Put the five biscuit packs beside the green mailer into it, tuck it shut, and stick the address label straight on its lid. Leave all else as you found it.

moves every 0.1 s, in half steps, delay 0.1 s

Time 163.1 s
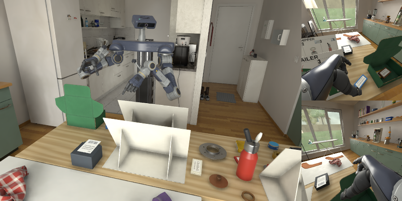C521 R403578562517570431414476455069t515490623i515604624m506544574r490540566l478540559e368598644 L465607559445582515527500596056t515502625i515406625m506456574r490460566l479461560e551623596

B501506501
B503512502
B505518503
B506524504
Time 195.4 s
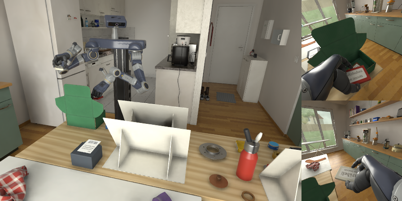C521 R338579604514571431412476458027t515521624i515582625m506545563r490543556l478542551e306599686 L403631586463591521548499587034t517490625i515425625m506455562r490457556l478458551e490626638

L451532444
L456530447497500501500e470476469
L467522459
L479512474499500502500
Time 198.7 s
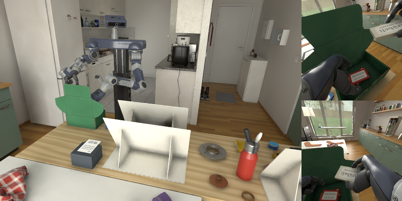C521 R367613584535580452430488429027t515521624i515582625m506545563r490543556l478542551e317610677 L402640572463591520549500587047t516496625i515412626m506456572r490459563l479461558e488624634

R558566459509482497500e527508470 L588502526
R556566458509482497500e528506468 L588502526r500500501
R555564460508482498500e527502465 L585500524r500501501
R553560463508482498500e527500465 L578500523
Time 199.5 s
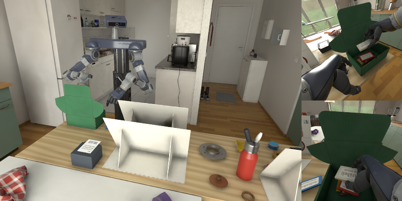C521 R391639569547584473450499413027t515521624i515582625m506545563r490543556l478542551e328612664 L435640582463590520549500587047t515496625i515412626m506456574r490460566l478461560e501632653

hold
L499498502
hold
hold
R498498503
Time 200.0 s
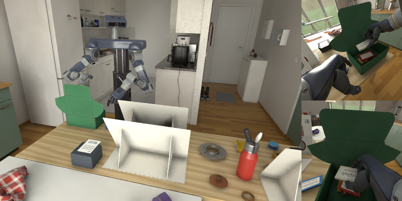C521 R391640568547584473451500413027t515521624i515582625m506545563r490543556l478542551e328612664 L436640582463591521549500587047t515496625i515412626m506456574r490460566l479461560e501632653

L498498503
hold
hold
hold
R501518496
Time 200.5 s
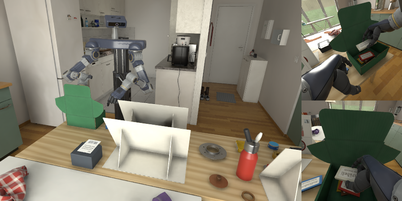C521 R391640568547584473451500413027t515521624i515582625m506545563r490543556l478542551e328612664 L435640582463591521549500587047t515496625i515412626m506456574r490460566l479461560e501632653

R499542490
R499562490500498500500
R499568494e513520509
R500562500e512516508
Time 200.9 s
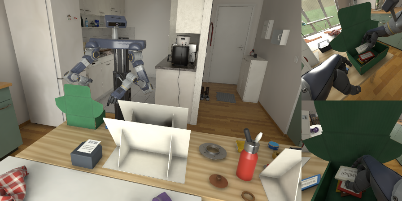C521 R391648566548584474451500413027t515521624i515582625m506545563r490543556l478542551e330615665 L435640582463591521549500587047t515496625i515412626m506456574r490460566l479461560e501632653

R499550502
R501538503
R501528503
R501514503
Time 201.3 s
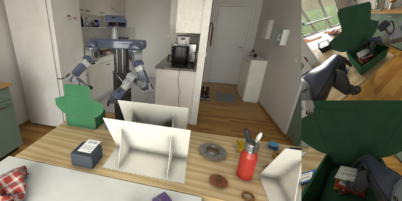C521 R391660566548584474452500412027t515521624i515582625m506545563r490543556l478542551e333618667 L435640582463591521549500587047t515496625i515412626m506456574r490460566l479461560e501632653

hold
hold
R499504502t500513497i501487499 L504506491499494497500t500503500i500496500
R499500502t500504499i500496500 L510512480499486494500
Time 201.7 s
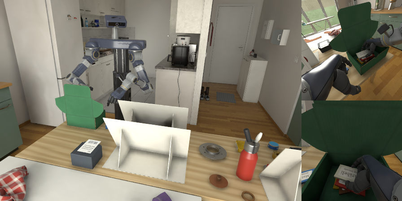C521 R391662566548584473452499412027t515521624i515582625m506545563r490543556l478542551e333619668 L435640582463591521549500587047t515496625i515412626m506456574r490460566l479461560e501632653

R499484502t500499500i500501500 L514516471498478492500
R501464503t500498500i500502500 L517520466497472491500
R499442504t500497500i500503500e485476486 L519522464497470491500
R500428507t500496500i500504500e482470484 L519522464498470489500
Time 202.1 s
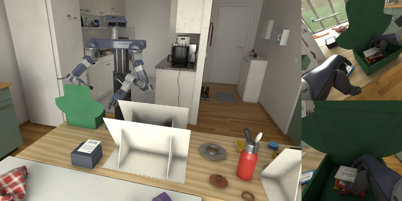C521 R391658566548584473451500413031t515519624i515584625m506545563r490543556l478542551e333618667 L439644575465593514535499594051t515498625i515408626m506456574r490460566l479461560e500632653

R503428517t500489500i500505500m500499505r500498504l501498504e485476490 L517522463498470489500
R508434532i500502500m500498507l500499503e487486498 L518522462497470491500
R513454554i500498500m500499507r500498507l501498506e487500513 L520522463497470491500
R517474569m500500506r500500504l500499503e488512526 L520522463498468489500
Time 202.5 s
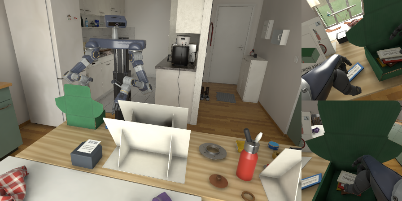C521 R392643569547584473451500413041t515510624i515589625m506543567r490541559l478540553e329614666 L443649566470595506512498599051t515498625i515408626m506456574r490460566l479461560e498632652

R518488574r500500504l500500503e492520531 L517520463498470489500
R518496571t500499500l500500502e495522533 L516520465497472491500
R514500555m500500501r500500502 L512516474497478493500
R510500535 L508510484499486494500
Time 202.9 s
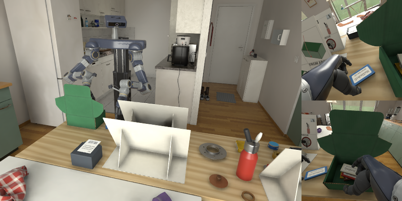C521 R395639585548584473451500413043t515507624i515586625m506543573r490541564l478540558e327618673 L447654558477597498489499599051t515498625i515408626m506456574r490460566l479461560e496631648

R505502518r500499501l501500501 L504504493
Rr500499501
hold
hold
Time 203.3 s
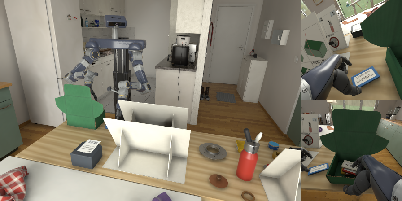C521 R396640589548584473451500413043t515507624i515586625m506543574r490540566l479539559e327620675 L449656555479598497483500599051t515498625i515408626m506456574r490460566l479461560e495631646

L492516502500498500500t500497500i500503500
L482534502
L476544501500498500500t500497500i500504500
L476548501t500497500i500504500
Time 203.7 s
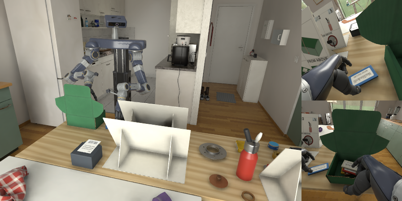C521 R396640589548584474452500413043t515507624i515586625m506543574r490540566l479539559e327619675 L446661555479598497482500598048t515496625i515410626m506456574r490460566l479461560e494631647

L482542502t500497500e493504503
R501498503 L489532502t500497500i500504500e497502501
L494526501t500497500i500504500e496502502
L496524502t500497500e496502502
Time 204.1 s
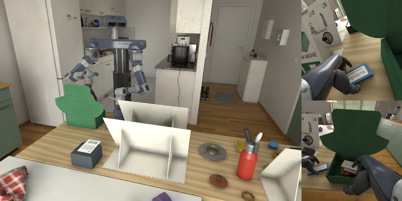C521 R396640589548584474452500413043t515507624i515586625m506543574r490540566l479539559e327620675 L443670555480598497481500598042t515493625i515415626m506456574r490460566l479461560e492633648

L499514502500498500500t500497500i500504500
Lt500497500i500504500
R499500502
Li500504500
Lt500496500i500505500
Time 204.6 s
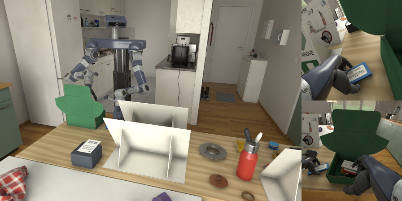C521 R396640589548584473452500413043t515507624i515586625m506543574r490540566l479539559e327619675 L442672555480598496481500598039t515492625i515419626m506456574r490460566l479461560e491633648

hold
Lt500501500i500505500
L499504504500500500500i500505500
Li500505500
Li500506500
Li500506500
Li500507500
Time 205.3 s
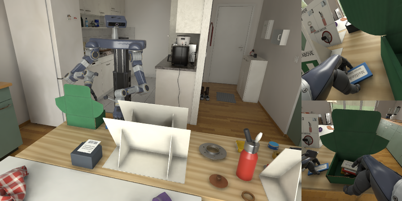C521 R396640589548584474452500413043t515507624i515586625m506543574r490540566l479539559e327620675 L442671554480598496481500598036t515492625i515425626m506456574r490460566l479461560e491633648

Li500508499
Li500508499
Li500508499
L499500504t500493500i501507499r500500499l500500499
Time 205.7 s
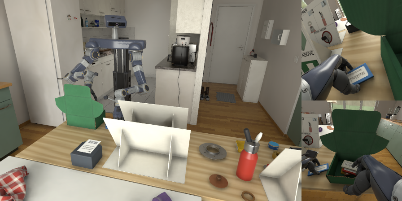C521 R396640589548584474452500413043t515507624i515586625m506543574r490540566l479539559e327620675 L442672554479598496481500598034t515492625i515430626m506456574r490460566l479461560e491633648

R496498509 L499480504t500485499i501512497m500500497r500500497l501500497
R493498517 L498454503t501479498i502517495
R488500526 L496426502m500500497r500500497l501499497
R485498531 L491408506500502500500t501480498i502518495m500500497r500500497l501499497
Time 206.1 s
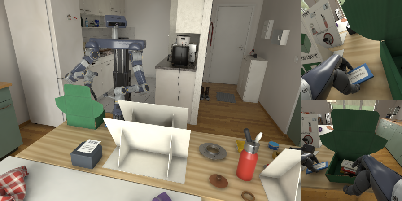C521 R395640592548584474452500413043t515507624i515586625m506543574r490540566l479539559e326620677 L442665555480598496481500598032t515491625i515431625m506456571r490460563l479461557e491632647

R483498537e486504532 L477402509m500500497r500500497e503470459
R480500542e483504537 L462406514500504500500m500500497r500500497l500500498e496466452
R477500542 L445418519500506500500e484468451
R479500543 L427434524500508500500i503518495m500500497r500499497l500500498e470468454
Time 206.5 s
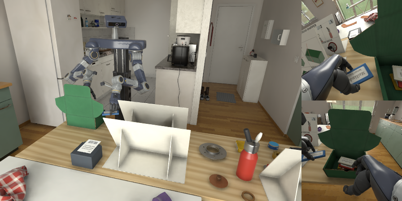C521 R391640599548584473451500413043t515507624i515586625m506543574r490540566l479539559e323622685 L436645557479598496483500599032t515491625i514431625m506456568r490460560l479460554e492627639

R479498543 L413460527500510500500e460474462
R479498543 L404482530500510500500m500500497l500499498e453480469
R481500540 L400496533500510500500e450484474
R483500537 L401500531500510500500m500499498r499499499l500499499
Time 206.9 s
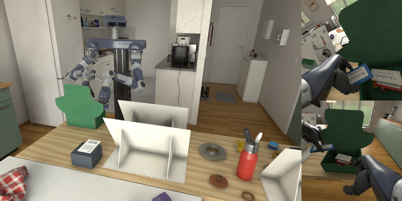C521 R386639609548584473451500413043t515507624i515586625m506543574r490540566l479539559e320623696 L416637562479598498490500599032t515491625i515431625m506456564r490459557l479460552e484622631

R485500533 L404510530502510501500
R487500527 L409516529500508500500
R492500519 L431518524499506502500r500498499l500499500
R497500512 L456516516499506502500
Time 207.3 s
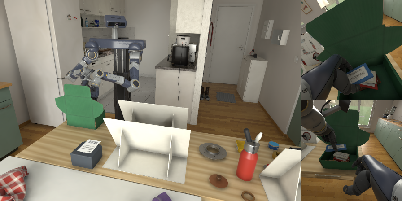C521 R382640615548584473451500413043t515507624i515586625m506543574r490540566l479539559e318622704 L395640568480598499497500600032t515491625i515431625m506455563r490459556l478459551e472619627

R500498507 L480510508
hold
R502500501 L502498501
hold
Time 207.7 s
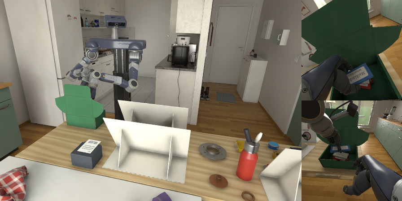C521 R382640616548584473452500413043t515507624i515586625m506543574r490540566l479539559e317622706 L390642570479598500499500600032t515491625i515431625m506455563r490457556l478458551e468619628

hold
hold
L504498501
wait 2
R502500501
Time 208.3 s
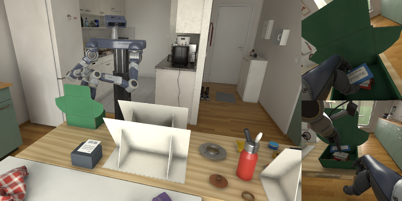C521 R382640616548584474452500413043t515507624i515586625m506543574r490540566l479539559e317622706 L390642569479598500499500600032t515491625i515431625m506455563r490457556l478458551e468619628

hold
hold
L498524499e502500501
L496550495
L498560496
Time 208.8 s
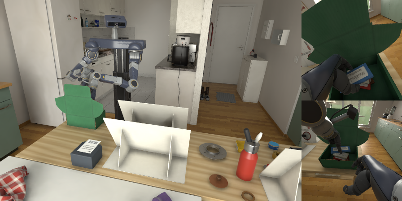C521 R382640616548584473452500413043t515507624i515586625m506543574r490540566l479539559e318622706 L390646569479598500499500600032t515491625i515431625m506455563r490457556l478458551e469619628

L499560502
L501548503
L502530501
L502514501
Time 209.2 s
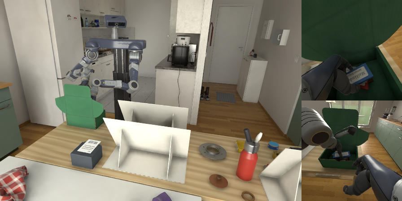C521 R382640616548584474452500413043t515507624i515586625m506543574r490540566l479540559e318622706 L390658569479598500499500600032t515491625i515431625m506455563r490457556l478458551e469623631

hold
hold
R499500497502498501500t500504500i500495500 Lt500485499i502514497
R495500492504494501500t500505500 L502494501t500495500i501505499
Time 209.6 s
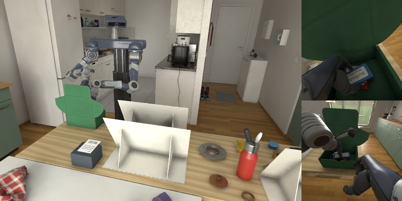C521 R382640616548584474452500412043t515507624i515586625m506543574r490540566l479540559e318622706 L389659569479598500499500600032t515491625i515431625m506455563r490457556l478458551e469623632

R489500488509490501500i500495500 L502474501t500501500i500499500
R487498484510486499500t500504500i500497500 L502448504t500502500i500498500
R485496483509484497500t500501500 L505426508498502499500t500503500i500497500e503478478
R482498481509482494500t501507500i501492500m500500499r500500499l500500499 L508412513497502498500t500504500i500496500e503474473
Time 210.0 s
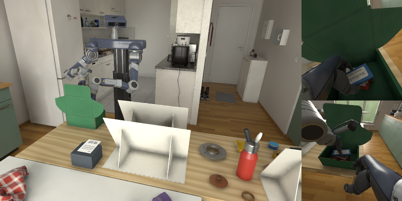C521 R379640613550585484460506409034t515512624i515580625m506543574r490540566l479539559e314618702 L390651569479598499499500600036t515493625i515429626m506455563r490457556l478458551e469622631

R481498478507482493500t500501500i500498500m500500501r500500501l500500501 L514404519492504497500t500507500i500485500m500501505r500502504l501502503e504476479
R481498478505484492500t501508499i501493499m500500499r500500499l500500499 L516402523488506497500t500503500m500502507r500501504l500501503e507478483
R481500478504484491500t500499500i500504500m500500501r500500501l500500501 L521402523485506497500t500499500m500502507r500502507l500501504e508478481
R480500480500484488500t500498500 L522404524483506496500t500495500m500500506r500500504e507476478
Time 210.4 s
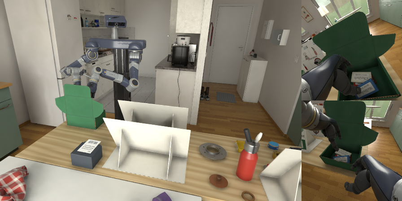C521 R375640608556583496473513405026t515518624i515574625m506543573r490540566l479539559e309610699 L393630572481598493502508600047t515498625i515415626m506457569r490458559l478459554e470617626

R480500480495486485500 L522404524482506495500m500499504r500500503e505470477
R480500480493488486500i500501500 L522404521482506495500m500499503r500500502l500500502e502464475
R480500482490490486500 L514404512480508494500r500500502e499458473
R482500484488492485500 L503406495478510493500t500499500r500500502
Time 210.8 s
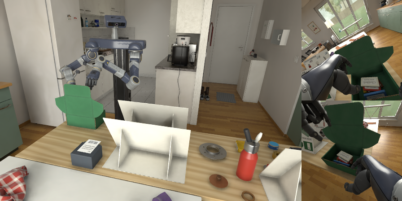C521 R371640603565576499485512402032t515515624i515579625m506543574r490540566l478539560e308609700 L397609576484596479507522597044t515494625i515414626m506456574r490459564l478460557e472611621

R482500484488492485500 L483422467476510494500l501500501
R484500485487494487500 L466440442473510494500r500501501
R486502488489496488500 L459452430474508495500
R489500491489496491500 L458458432476508496500l500501501e483462486
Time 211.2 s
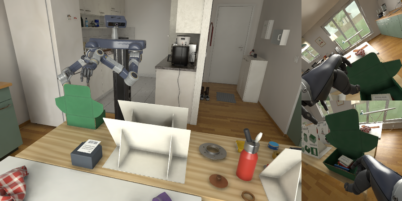C521 R367640599573568496491505401032t515515624i515579625m506543574r490540566l478539560e311613702 L392593567487592463516539591043t515493625i515414626m506456574r490459566l479460558e469601616

R494500494493498493500 L467468448479508496500
R498500499493500496500 L481478466485506497500
R502498501497500498500 L494490484l501500501
R502498501 L501496496
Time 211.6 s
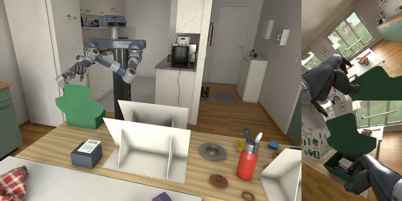C521 R366640598576564494492500400032t515515624i515579625m506543574r490540566l478539560e314617703 L386586556488587452522549584043t515493625i515414626m506456574r490460566l478461559e466594614

L502498501
hold
R504502501 L502502501t500497500i500503500
R516520498 L501520498
R525538498e510512492 L500538493t500497500i500503500
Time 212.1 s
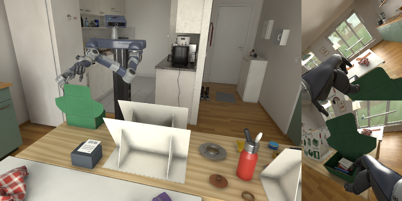C521 R366641597576564494492500400032t515515624i515579625m506543574r490540566l478539560e314617703 L386587555487587452522550584041t515492625i515415626m506456574r490460566l479460559e466594614

R528546497 L500546488t500497500i500504500
R527546499 L502546489t500497500
R519538503 L500540493t500497500i500504500
R510526507 L501528496t500497500i500505500
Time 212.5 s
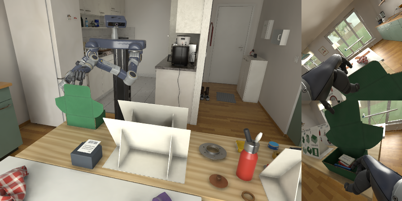C521 R372651597577564494492500400032t515515624i515579625m506543574r490540566l478539560e317621702 L385597553488587452522550584035t515488625i515419626m506456574r490460566l479460559e467600615

R503514507 L500514500t500497500i500505500e504502501
L502504501t500496500i500506500
Lt500496500i500506500
Lt500496500i500507500
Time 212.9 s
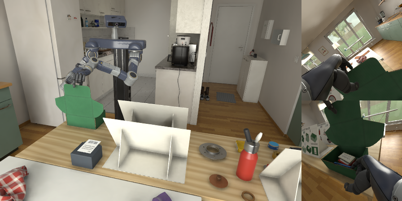C521 R372653597576564493492499400032t515515624i515579625m506543575r490540566l478539560e319623703 L385600552487587452522550584028t515484625i515426626m506456574r490460566l479460559e468601616

Lt500495500i500507500
Rm500501500 Lt500495500i500507500
Lt500495500i500507500
Lt500495500i500507500
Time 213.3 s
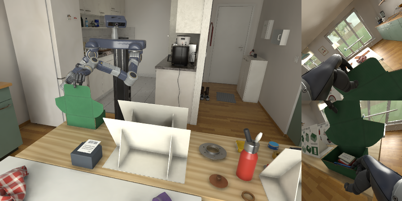C521 R372653597576564493492499400032t515515624i515579625m506544574r490540566l478539560e319623703 L385600552487587452522550584018t515478625i515434626m506456574r490460566l479460559e468601616

Rm501500500 Lt500495500i501507500
Lt500494500i501507500
Lt500494500i501507500
Lt500494499i501507499
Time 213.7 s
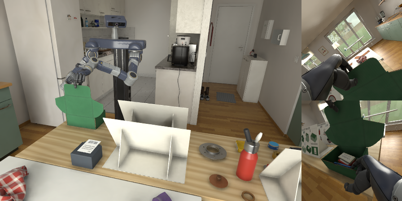C521 R372653597576565493492499400032t515514624i515579625m507544574r490540566l478539560e319623704 L385600552487587452522550584008t515472625i516443626m506456574r490460566l479460559e468601616

Lt500494500i501506499
Lt500495500
Lt500499500
Lt501489496i502513495m500500499r500500499l500500499
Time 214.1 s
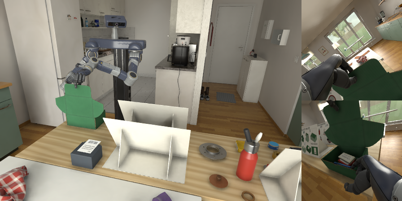C521 R372653597576565493492499400032t515514624i515579625m507544574r490540566l478539560e319623704 L385600552487587452522550584001t515467625i517447626m506456574r490460566l479460559e468601616

Lt502478491i504524488m500500497r500500497l500500497
Rm499500500 Lt504470486i506529483
Li505524486m500500497r500500497l501500497
L502498501497500501500t504470487i505524487m500500497r500500497
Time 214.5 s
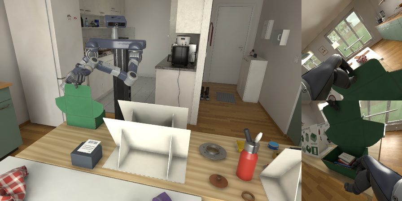C521 R372654597576565493492499400032t515514624i515579625m506544574r490540566l478539560e319623704 L385600552488587452522549584000t515465624i518453624m506456571r490460563l479460557e468601616

L502498504492500502500t503471487m500500497l500500498
L505498508485500505500i505525486m500500497r500500497l500500498
L506500509480500506500
L506500509478500505500t504471487m500500497r500499497l500499498
